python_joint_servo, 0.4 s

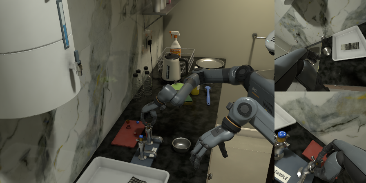R joints 46 63 -49 112 39 -87 83, 619 -257 1008, -1 0 -100, 87 -49 -1, 9, tips 16 29 123, 25 64 124, 6 45 63, -14 43 57. L joints 32 75 1 126 72 -97 43, 523 307 1208, 0 0 -100, -100 0 0, 96, tips 17 13 122, 29 -106 123, 6 -107 125, -18 -107 121. Torso joints 684. Base. Camera 890 1052 1895, -14 -88 -46, -98 19 -5
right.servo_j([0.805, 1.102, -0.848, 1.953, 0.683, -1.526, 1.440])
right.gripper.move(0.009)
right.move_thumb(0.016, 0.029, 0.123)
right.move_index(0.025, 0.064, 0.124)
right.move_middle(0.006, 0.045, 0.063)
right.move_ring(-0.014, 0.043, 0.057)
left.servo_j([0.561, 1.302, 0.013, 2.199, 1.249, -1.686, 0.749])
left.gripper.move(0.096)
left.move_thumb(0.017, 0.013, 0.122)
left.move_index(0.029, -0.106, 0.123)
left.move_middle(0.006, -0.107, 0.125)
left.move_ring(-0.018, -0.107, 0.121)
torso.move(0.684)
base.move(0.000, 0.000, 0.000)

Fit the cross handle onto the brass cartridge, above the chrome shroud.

right.servo_j([0.803, 1.096, -0.851, 1.946, 0.677, -1.522, 1.439])
right.gripper.move(0.000)
right.move_thumb(0.019, 0.038, 0.120)
right.move_index(0.024, 0.055, 0.122)
right.move_middle(0.006, 0.045, 0.064)
right.move_ring(-0.013, 0.043, 0.057)
left.servo_j([0.564, 1.301, 0.009, 2.198, 1.249, -1.686, 0.749])
